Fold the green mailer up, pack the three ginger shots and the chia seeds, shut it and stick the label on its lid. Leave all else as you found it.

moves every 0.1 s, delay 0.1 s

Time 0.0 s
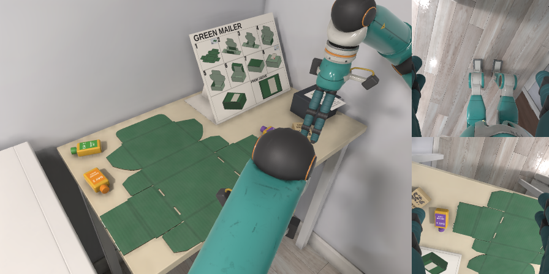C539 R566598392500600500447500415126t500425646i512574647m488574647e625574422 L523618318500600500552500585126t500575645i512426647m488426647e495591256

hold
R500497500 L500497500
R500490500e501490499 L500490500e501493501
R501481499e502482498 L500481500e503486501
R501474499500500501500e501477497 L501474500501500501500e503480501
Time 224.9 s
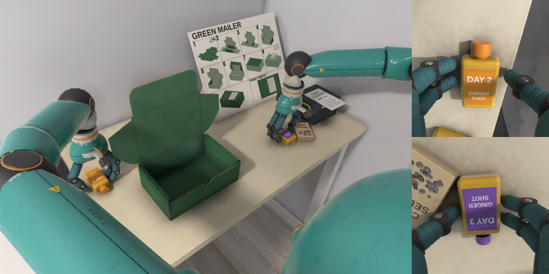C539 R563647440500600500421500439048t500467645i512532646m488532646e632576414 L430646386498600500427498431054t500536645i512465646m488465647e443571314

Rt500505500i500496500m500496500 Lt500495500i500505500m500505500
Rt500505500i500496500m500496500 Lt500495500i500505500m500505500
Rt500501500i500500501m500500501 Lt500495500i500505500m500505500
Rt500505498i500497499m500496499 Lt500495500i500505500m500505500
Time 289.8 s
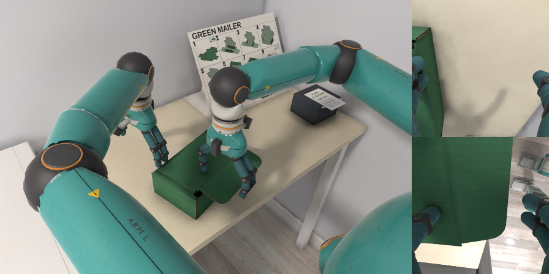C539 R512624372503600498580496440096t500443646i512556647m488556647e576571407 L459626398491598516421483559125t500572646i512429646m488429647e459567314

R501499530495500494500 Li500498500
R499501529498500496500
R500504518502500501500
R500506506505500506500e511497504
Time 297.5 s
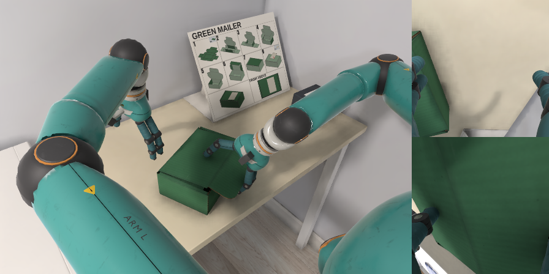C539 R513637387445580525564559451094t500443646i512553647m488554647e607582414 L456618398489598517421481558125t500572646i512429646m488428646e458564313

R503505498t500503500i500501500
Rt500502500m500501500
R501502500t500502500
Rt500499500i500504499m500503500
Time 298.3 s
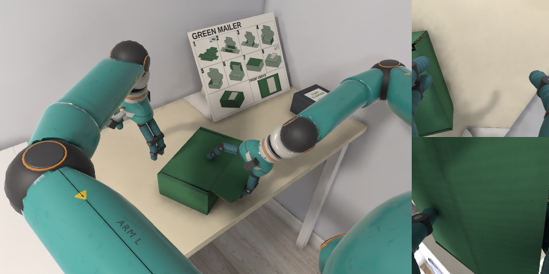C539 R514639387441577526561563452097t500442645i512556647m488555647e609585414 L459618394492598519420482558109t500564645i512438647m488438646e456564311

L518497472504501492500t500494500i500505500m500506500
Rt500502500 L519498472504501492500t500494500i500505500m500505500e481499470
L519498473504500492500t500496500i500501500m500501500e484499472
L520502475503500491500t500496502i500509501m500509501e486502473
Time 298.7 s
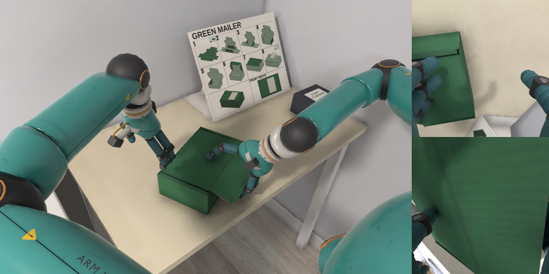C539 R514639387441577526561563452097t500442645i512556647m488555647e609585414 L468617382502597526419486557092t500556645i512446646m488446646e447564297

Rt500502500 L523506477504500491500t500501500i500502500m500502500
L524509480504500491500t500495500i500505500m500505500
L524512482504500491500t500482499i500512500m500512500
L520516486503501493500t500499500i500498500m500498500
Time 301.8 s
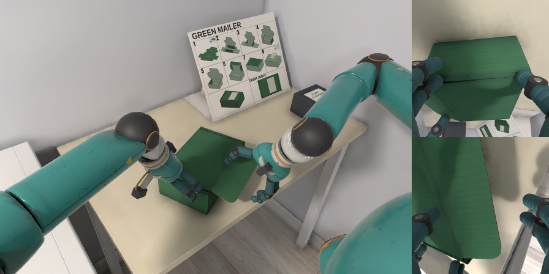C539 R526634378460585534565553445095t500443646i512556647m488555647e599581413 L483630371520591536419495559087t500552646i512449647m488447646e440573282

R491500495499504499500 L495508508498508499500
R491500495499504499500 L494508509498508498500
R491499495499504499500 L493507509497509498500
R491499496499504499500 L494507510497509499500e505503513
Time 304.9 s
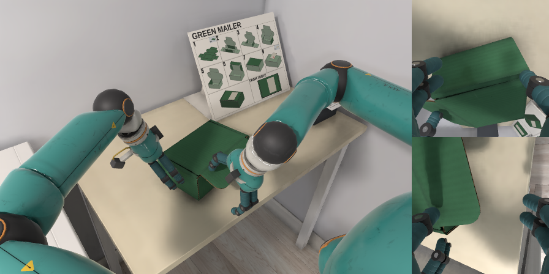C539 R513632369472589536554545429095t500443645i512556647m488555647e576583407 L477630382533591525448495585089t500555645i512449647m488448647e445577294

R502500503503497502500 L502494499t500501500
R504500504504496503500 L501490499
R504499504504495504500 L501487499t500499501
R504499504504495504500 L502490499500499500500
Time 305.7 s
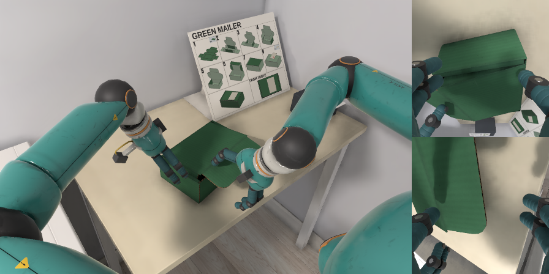C539 R516631373460582541556557440095t500443646i512556647m488555647e582581409 L479625382532591526444496583088t500554646i512449647m488448647e444573294

R504499505504496504500 L504499501500494500500
R504500505504495504500 L504500501500494500500
R504500505504495504500 L505500501500493500500
R503499503503497503500 L503500500500494500500
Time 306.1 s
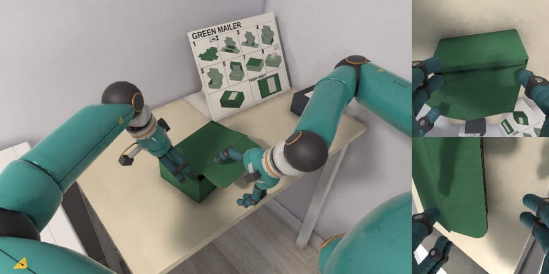C539 R517631375453577543557564448095t500443646i512556647m488555647e587581411 L480625382529591529436496577088t500553646i512449647m488448647e444573293

L501500500
hold
hold
hold
hold
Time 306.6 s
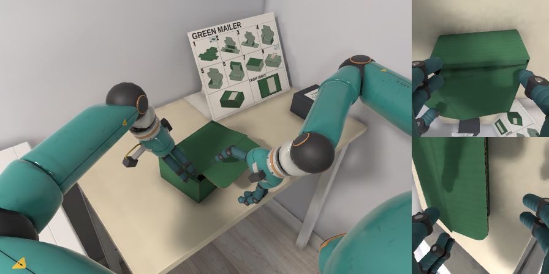C539 R518630376450574544556567451095t500443646i512556647m488555647e589581411 L481625382527591530432496573088t500553646i512449647m488448647e444572293

R501499499
hold
hold
hold
R496499502496499495500 L500504500
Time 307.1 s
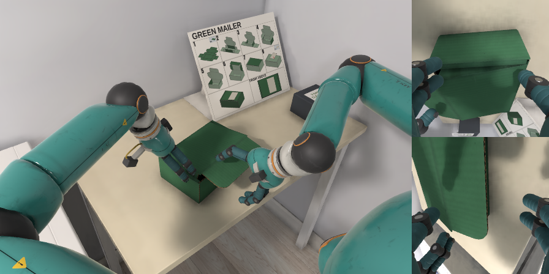C539 R518630375450574544556567451095t500443646i512556647m488555647e589581411 L481625382528591530432496573088t500553646i512449647m488448647e444572293

R493498504492499491500 L500508500
R491497506490500489500 L500509500500499501500
R492498505490500489500 L501509500
R492497505490500489500 L501508500
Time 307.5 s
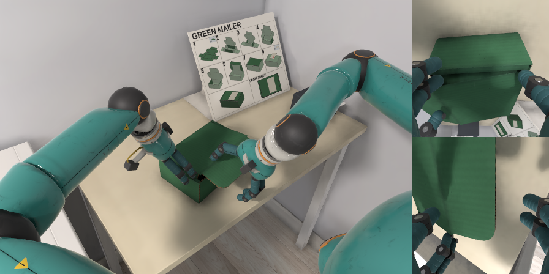C539 R516629377460585534565553445095t500443646i512556647m488555647e589578412 L481628382527591530431496573088t500553646i512449647m488448647e444573293

R492497505490500489500 L500508500
R491497505490500489500e493491499 L500508500
R492498505491499490500 L500511500
R495499504494499493500
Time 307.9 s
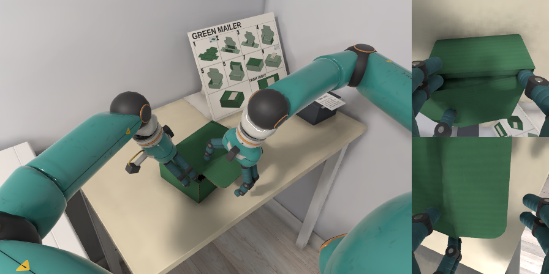C539 R512628378475594521572533439095t500443646i512556647m488555647e587575411 L482629382527591531431495572088t500553646i512449647m488448646e444574293

R498500502
hold
hold
Lt500499500m500501501
hold
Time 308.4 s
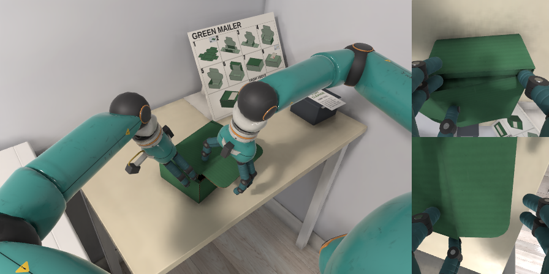C539 R512628379479596518574527438095t500443646i512556647m488555647e585574410 L481629382527591532431495572088t500553645i512449647m488447646e444575293

R499500502
hold
Lm500502502
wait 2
R496500505501500502500
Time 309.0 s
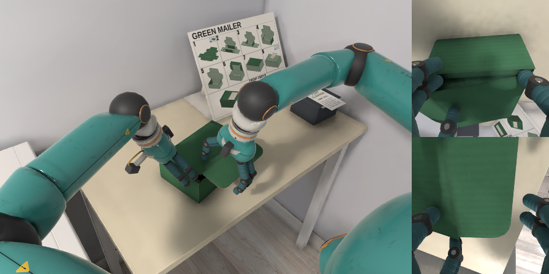C539 R512628379479596518574528438095t500443646i512556647m488555647e585574410 L481629382527591531431496573088t500553645i512449647m488447646e444575293

R492498508503500504500
R491497508505500506500
R492496507507500507500
R492497508506500506500 Lm500502501
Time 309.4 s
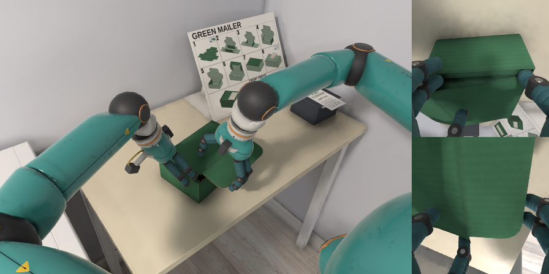C539 R509627381474594522572534439096t500443646i512556647m488556647e585574411 L481629382527591531431496573088t500553645i512449647m488447647e444575293

R491498508504500504500 Lt500499501
R494499506
Lm500502501
R498500503500500501500
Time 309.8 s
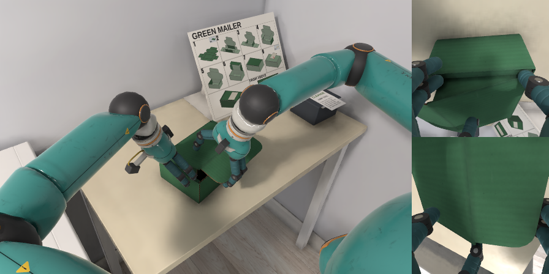C539 R506626384468591528569542442098t500443646i512558646m488558646e585574410 L481629382527591531431496573088t500553646i512449647m488448647e444575293

Ri500497500
Rm500497500 Lm500502501
R498501502i500496500
R495502505498500498500i500496501m500496501
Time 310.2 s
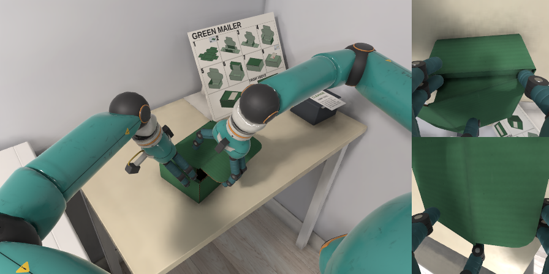C539 R506626384467590528569543442097t500443645i512557646m488557646e586574411 L481629382527591531431496573088t500553646i512449647m488448647e444575293

R492502508497500497500
R490501510496500496500
R490500509496499496500
R489499510496500496500i500496501
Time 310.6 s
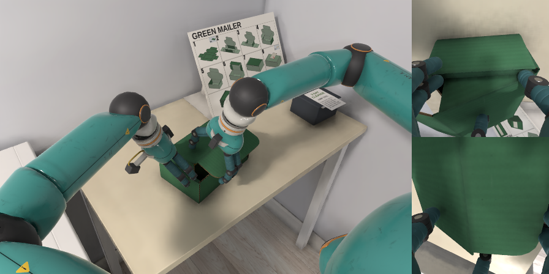C539 R504626386471593524571537440096t500443645i512557646m488557647e584574410 L482629382527591531431495572088t500553646i512449647m488448647e444575293

R488499511496500495500
R488499511494500493500m500496501 Lt500497500
R488500509493500493500m500495501 Lt500495500
R491502507 Lt500495500
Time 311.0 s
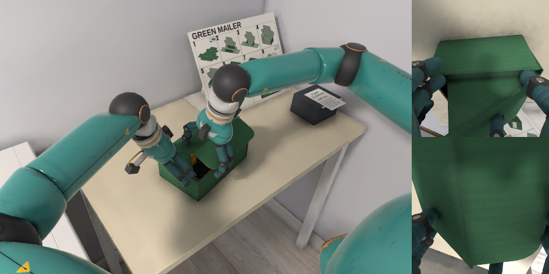C539 R500625389480597517574526438100t500441645i512558646m488558646e580573409 L481630382527591531431496572088t500555646i512449647m488451647e444575293

Ri500494501m500494501 Lt500495500m500498501
R498504502499501498500t500504501m500493501 Lm500497500
Rt500505501 Lt500495500
hold
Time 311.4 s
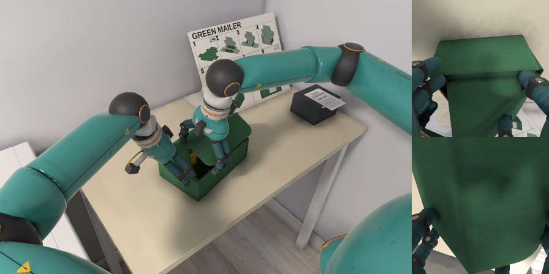C539 R498624390481597515575524438100t500440645i512557646m488557646e578573408 L481630382527591531431496572087t500554645i512449647m488450647e444575293

Rt500506502i500494502m500494501 Lm500496501
R498503502501500501500t500507502 Lt500495501m500496501
R498501502503500504500
R498500503503500504500t500507501i500494501 L501510499m500495501
R496499503502500503500
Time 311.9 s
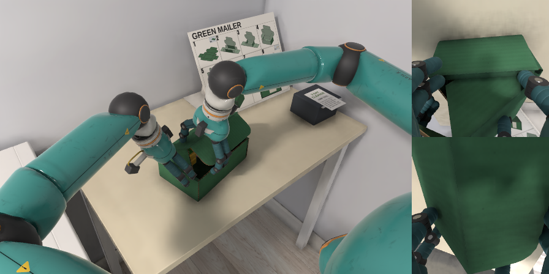C539 R498624391478596518574529439096t500442646i512556647m488555647e579573409 L481630383527591532431496572086t500553645i512449647m488450647e444575293

R494501505500500499500t500505500 L501510499499501501500
R492503507497500496500i500496500
R491504508495500494500t500502500m500498500 Lt500497501m500495500
R491506508495500494500i500497500
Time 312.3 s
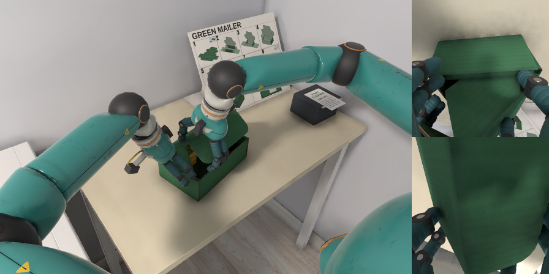C539 R497624392477595520574530440092t500446646i512554647m488554647e578573408 L481630383527591532431495572086t500552645i512449647m488449647e444575293

R491507508494500494500t500502500i500498500m500499500 Lm500495500
R491507508494500493500t500502500
R491507508494500493500t500502500i500498500m500500501 Lm500494500
R492506507494500493500i500499501 Lt500498500
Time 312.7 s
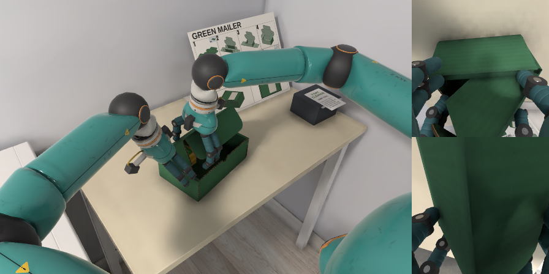C539 R493625395486598512576519438093t500444645i512554647m488554647e573573406 L481630383527591532431495572086t500552646i512449647m488449647e444575293

R495505504495500495500
Rm500499500
Rt500502501i500498500
Ri500498500 Lt500499500
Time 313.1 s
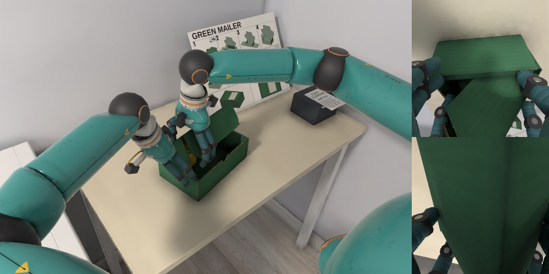C539 R491626397491599507577511437095t500444645i512556647m488556647e569574404 L481630383527591532431495572086t500552646i512449647m488448647e444575293

R499502501t500502501
R497502503498500497500i500499500 Lm500494500
R496502504 Lt500499500
R501499500501500502500m500499500
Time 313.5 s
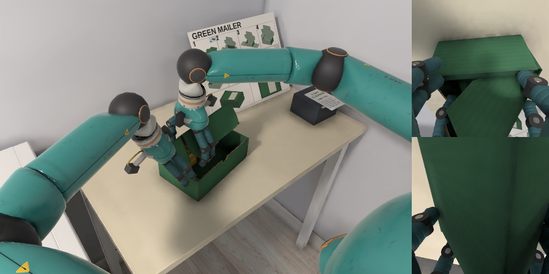C539 R490626397493600506577509437095t500444646i512556647m488556647e568574403 L481630383527591532431495572086t500552645i512449647m488448647e444575293

R507495494506500507500t500501500
R511493492509500510500e524492511 Lt500500501
R512493491509500511500
R513490490509500511500t500501500
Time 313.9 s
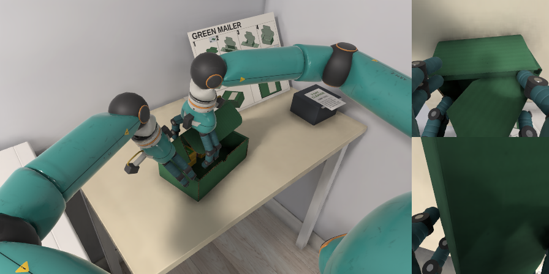C539 R493624395482597515575524439095t500444646i512555647m488555647e574572406 L481630383527591532431495572087t500552646i512449647m488448647e444575293

R514489488509500511500m500501500 L502510499
R515487487509500511500i500501500
R516487487507500509500 Lt500500499
R516487488t500501500
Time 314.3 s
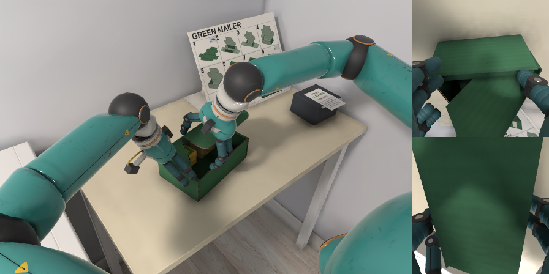C539 R499618390466590528570544443095t500443646i512555647m488556647e583569410 L481630383527591532431495572087t500552646i512449647m488448646e444575293

R514488489500500499500
R511491490496500495500
R508495493493500492500 Lt500500501
R505498497491500490500
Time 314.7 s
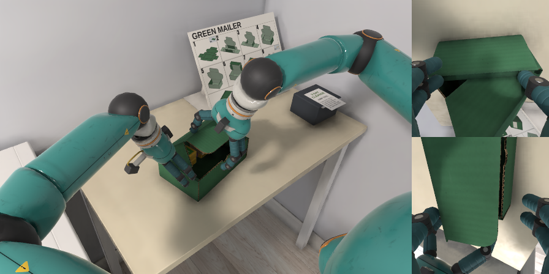C539 R505614386466590528570544443096t500443646i512556647m488556647e586566410 L481630383527591532431495573087t500553645i512449647m488448646e444575293

R502500499491500489500
R501501499490500488500 Lt500500501
R501501499491500489500
R501501500494500494500
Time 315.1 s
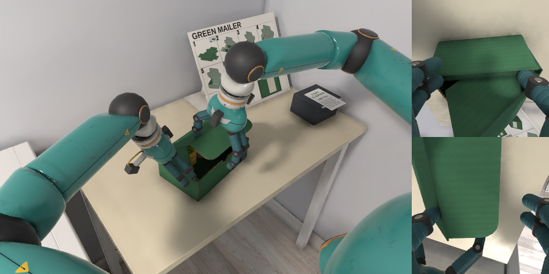C539 R507613384484598514576521438095t500443646i512556647m488556647e583566409 L481630382527591532431495572087t500553646i512449647m488448646e444575293

R500501501498500498500t500500499
R500501501
hold
Lt500501500
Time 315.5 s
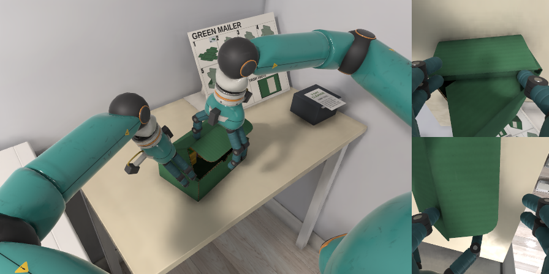C539 R507613384487599511576517438096t500443645i512556647m488556647e581566409 L481630382527591532431495572087t500553646i512449647m488448646e444575293

Rt500500501
R498500503498500498500
R495500505494500494500
R493500506492500491500 L502510500
R493500507492500490500
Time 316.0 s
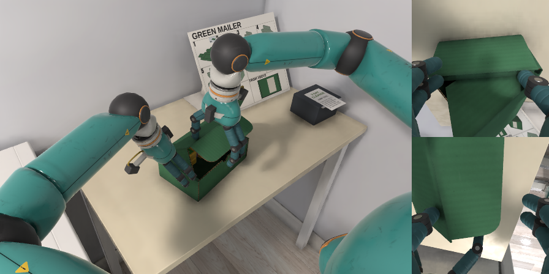C539 R506613385493600505577509437096t500443646i512556647m488556647e579566408 L481630382527591532431495572087t500553646i512449647m488448646e444575293

R493500507492500490500
R493499507491500490500 Lm500494501
R492501508491500490500e478495489
R490503509492500490500e477493487
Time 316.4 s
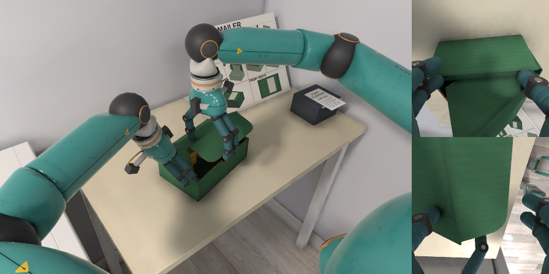C539 R503613387509599492577488437096t500443646i512556647m488556647e571566404 L481630382527591532431495573087t500553646i512449647m488448647e444575293

R488504511492500490500e472493483
R487506513492500490500e468496479 Lt500501500m500494500
R488507511e478499484
R492510507502500502500e497500497
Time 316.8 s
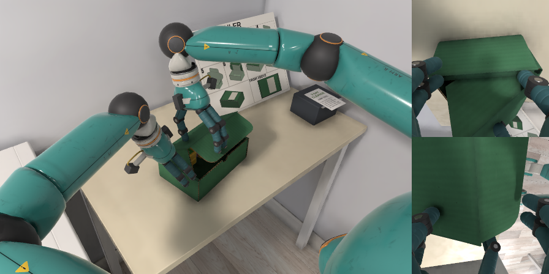C539 R498614391523595481574470440096t500443646i512556647m488556647e560563397 L481630382527591532431495573087t500553645i512449647m488448647e444575293

R496510505505500506500 L503510500
R497510505505501507500
R495511505505500506500
R494509506504500505500
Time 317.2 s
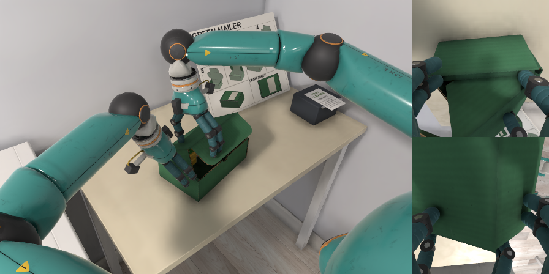C539 R496619393516598487576479438097t500443646i512557647m488557647e560564397 L481630382527591531431495573088t500553645i512449647m488447647e444575293

R494509506503500503500
R494509506502500502500m500498500
R493508507i500497500m500497500 Lm500495499
R493508507500500500500
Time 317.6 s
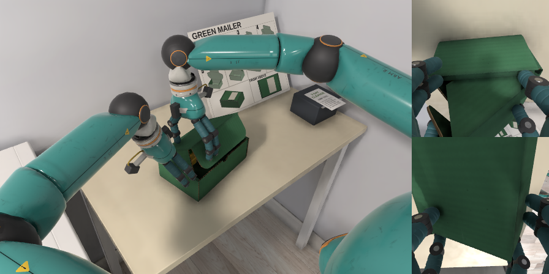C539 R493622395512599491577485438099t500443646i512558646m488558646e561565398 L481630382527591531431495573088t500553645i512449647m488447647e444575293

R494506506i500496501m500496501
R497504504i500495501m500495501
Lm500496500
Ri500494501m500494501
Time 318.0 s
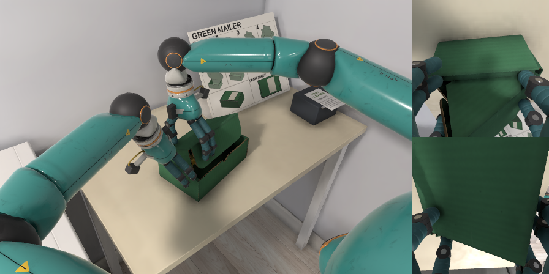C539 R492623396512599490577484438099t500443646i512559646m488558646e559566396 L481630382526591532431495572088t500554645i512449647m488447646e444575293

Ri500494501 Lm500496501
R500503501501501502500i500494501m500494501 Lt500500501
R501505500504501505500i500494501
R502507499506500507500
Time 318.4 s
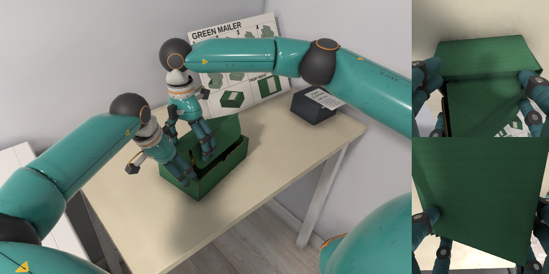C539 R492624396511599491577486437098t500443646i512557646m488557647e559566397 L481630382527591532431495572088t500554645i512449647m488447646e444575293

R504507498506500508500i500494501 Lt500499500
R505507497506500507500m500495500
R506507496505500506500i500495500m500495500
R505506496503500504500t500501500m500496500 Lm500497501
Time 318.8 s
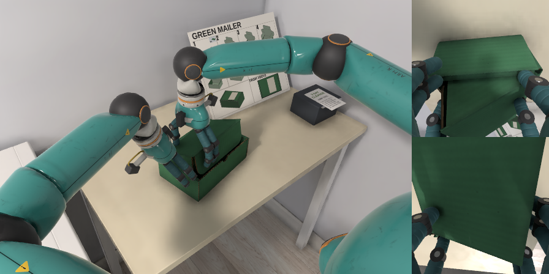C539 R494627395500600501578501437096t500442646i512555647m488555647e567566402 L481630382527591532431495572088t500553645i512449647m488447646e444574293

R502504499501500502500t500502500i500497500
Rm500498500
R500502501t500504500i500498500
Rt500505500i500498500m500499500
R506498497i500499500
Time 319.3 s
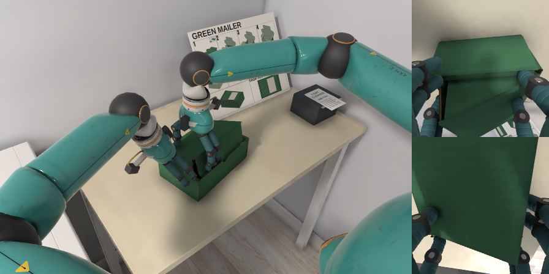C539 R494627394497600503577505437097t500440645i512554647m488554646e570566403 L481630382527591532431495573088t500553645i512449647m488447647e444575293

R515493490500500500500t500505501 Lm500498500
R522488487498500498500t500505501i500501500m500501500
R525486489495500495500t500505501i500502500m500502500
R527487490495500494500
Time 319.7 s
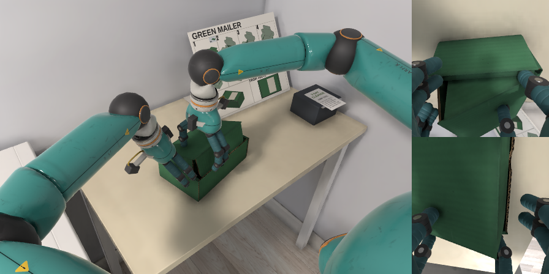C539 R500624391497600502577504437094t500442645i512554647m488554646e574564405 L481630382527591532431495573088t500553645i512449647m488447646e444575293

R528489490497500496500m500502500
R523493492t500505501i500501500
hold
R502501500 Lm500499501
